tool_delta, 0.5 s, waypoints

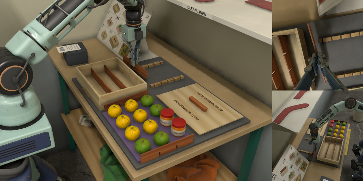R -8 613 1215, 1 100 2, 83 -2 56, 3. Base. Camera 700, 0 54 84, 100 0 0

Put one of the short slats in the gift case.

R516461420489505439497 B500500500
